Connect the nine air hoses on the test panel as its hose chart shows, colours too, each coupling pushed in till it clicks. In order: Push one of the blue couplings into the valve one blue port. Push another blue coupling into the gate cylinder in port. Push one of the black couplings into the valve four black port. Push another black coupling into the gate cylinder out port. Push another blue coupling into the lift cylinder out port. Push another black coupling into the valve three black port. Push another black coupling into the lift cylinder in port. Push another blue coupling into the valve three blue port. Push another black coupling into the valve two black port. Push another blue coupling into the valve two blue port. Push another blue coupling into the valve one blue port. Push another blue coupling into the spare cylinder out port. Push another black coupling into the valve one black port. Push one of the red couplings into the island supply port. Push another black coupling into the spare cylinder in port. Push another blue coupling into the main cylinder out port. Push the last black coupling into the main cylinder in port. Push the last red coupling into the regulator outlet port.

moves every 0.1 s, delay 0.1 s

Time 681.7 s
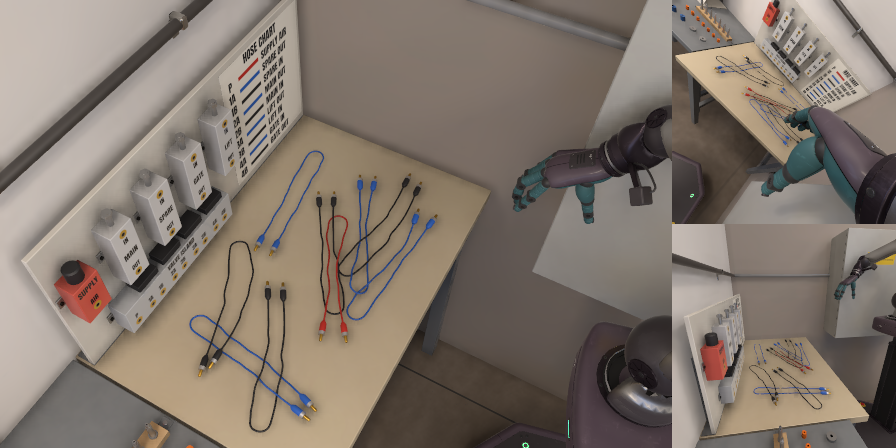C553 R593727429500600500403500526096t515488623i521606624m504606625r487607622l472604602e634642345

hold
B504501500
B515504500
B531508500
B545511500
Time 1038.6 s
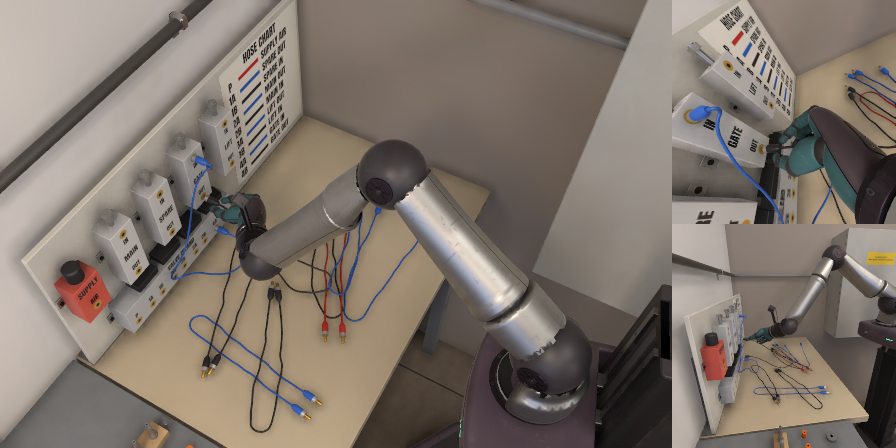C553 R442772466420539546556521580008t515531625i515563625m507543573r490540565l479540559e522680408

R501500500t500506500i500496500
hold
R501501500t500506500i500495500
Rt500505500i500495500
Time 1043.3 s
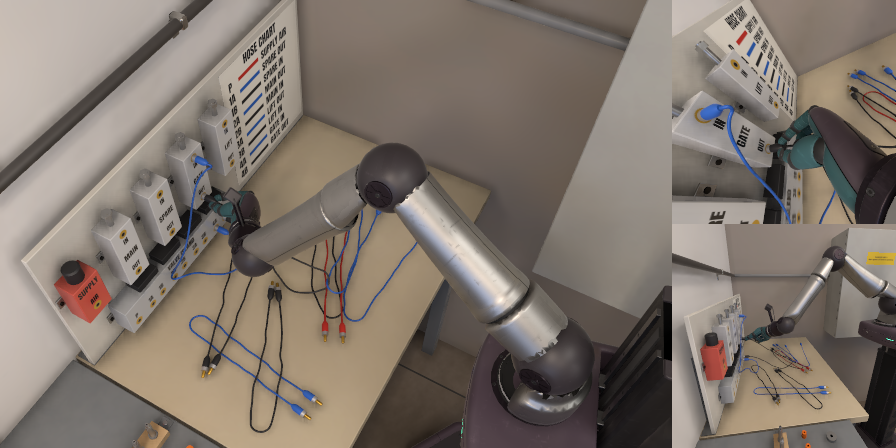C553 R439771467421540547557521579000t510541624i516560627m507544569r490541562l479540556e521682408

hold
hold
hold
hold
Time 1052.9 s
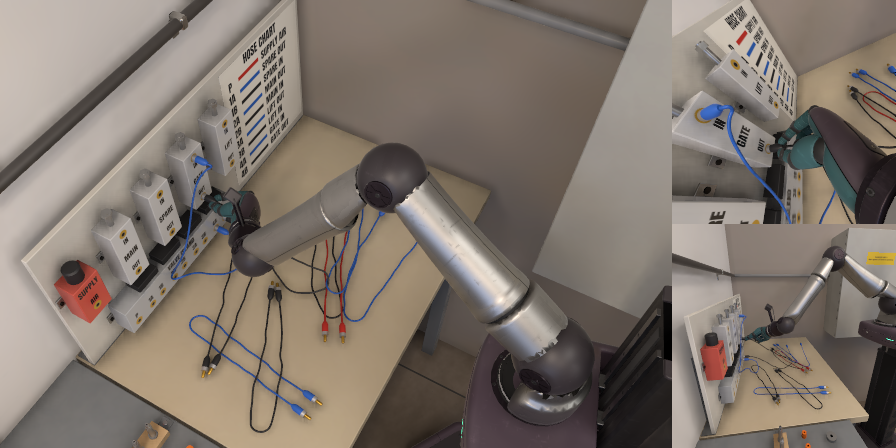C553 R439771467421540547557521579000t510541624i516560627m507544569r490541562l479540556e521682408

hold
hold
hold
hold
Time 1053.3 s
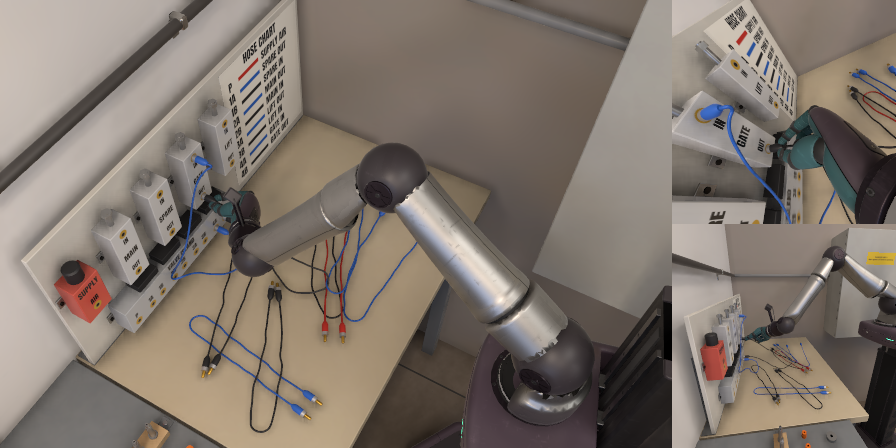C553 R439771467421540547557521579000t510541624i516560627m507544569r490541562l479540556e521682408

hold
hold
hold
hold
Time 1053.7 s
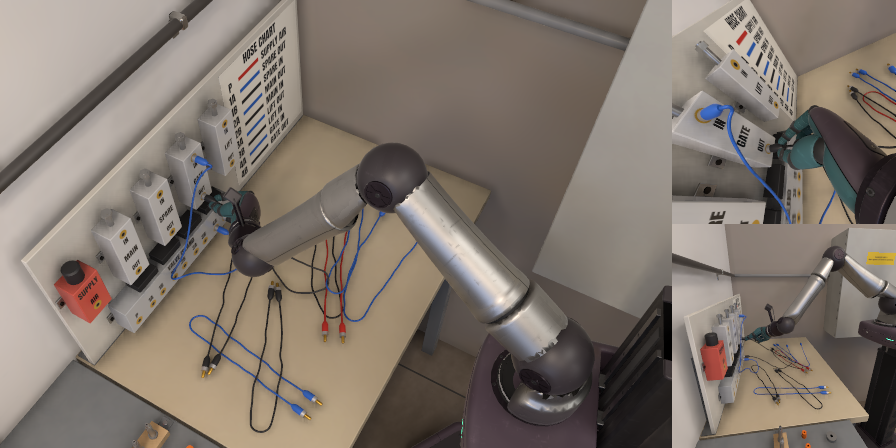C553 R439771467421540547557521579000t510541624i516560627m507544569r490541562l479540556e521682408

hold
R496499501t506507498
R501499500t506501499i501494498m500500501r500500501l500500501
R502499499t506492500i500501498m500499503r500500502l500500502
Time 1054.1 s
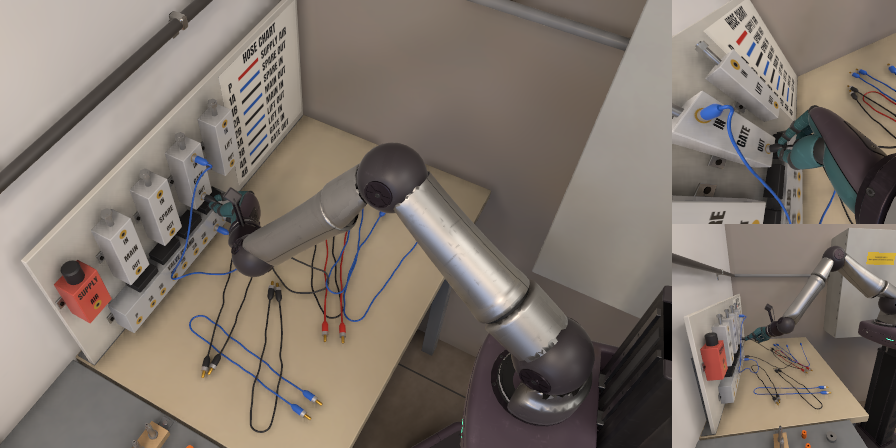C553 R439771467421540547557521579000t510541624i516560627m507544569r490541562l479540556e521682408

R504498498t505488501i499506499m500499504l500499503
R511492494t504488500i499507499r499500502
R522486491500501499500t501493500i499506500m499500502r499500502
R537480492499505495500t500498500i500502500r500500502e520473495
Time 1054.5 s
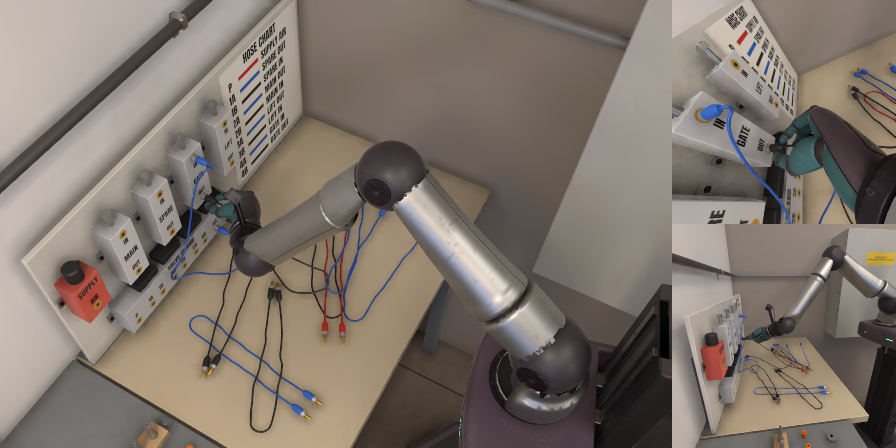C553 R440770466420539546556521580009t515530625i515564625m507543573r490541564l479539559e522680408

R549480497496509490500
R553488507493513487500i500499500r500499501
R552499516491515484500
R550510526489517483500
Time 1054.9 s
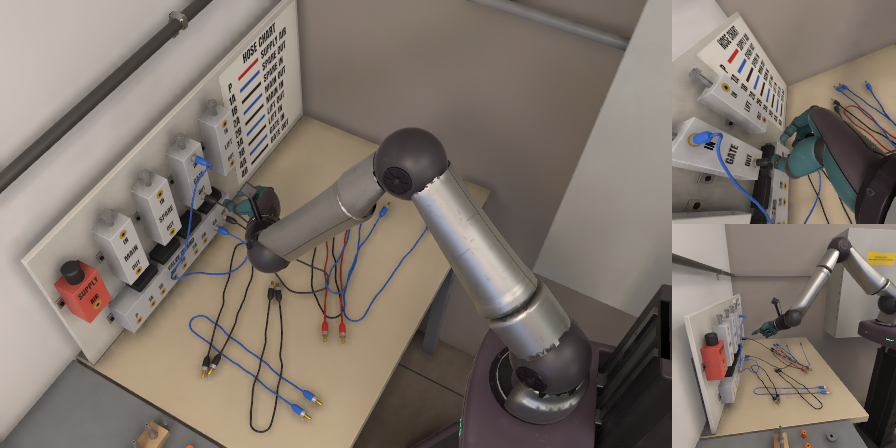C553 R453765466427546550563518575012t515528625i515566625m506543574r490541566l479539559e528672406

R548518532488517483500
R548524536487517484500
R548528537486517484500
R548529539485517485500
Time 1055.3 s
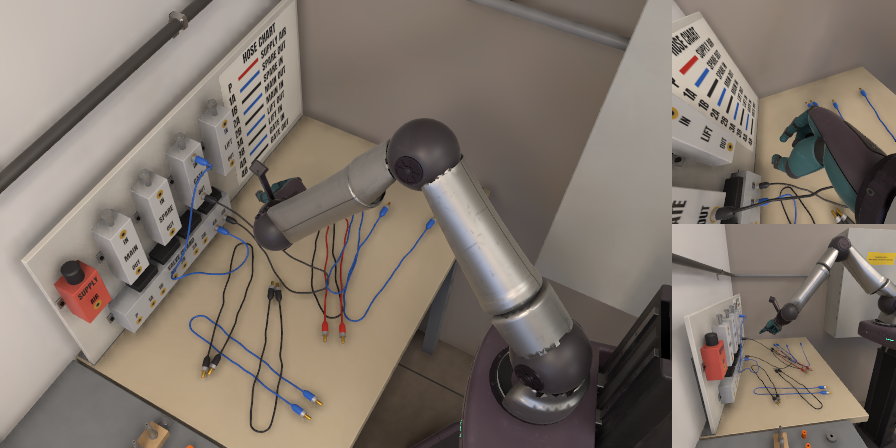C553 R468770475446563555578514561012t515528625i515566625m506543574r490540566l478539559e532672410

R547531539484517486500
R547532540483517487500
R547532540482517488500
R548532540482516488500
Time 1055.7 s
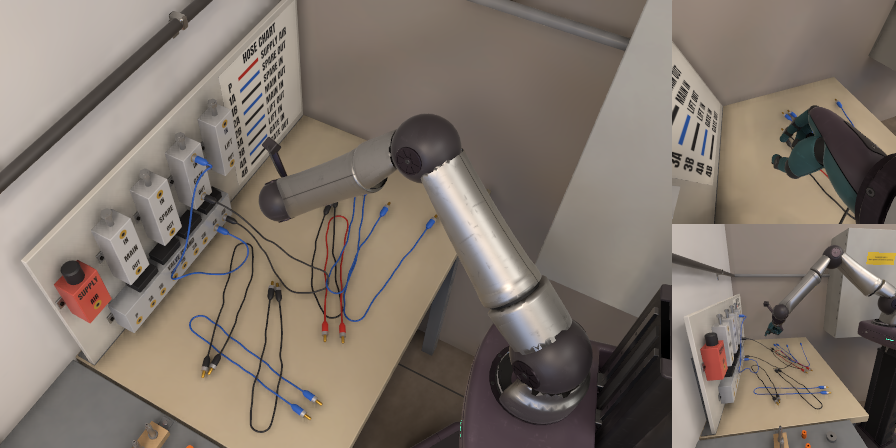C553 R483780487467579552590509544012t515528625i515566625m506543574r490540566l478539559e534679419

R548531541481516489500
R549530540481516491500
R548529539480516492500
R543530537482514494500
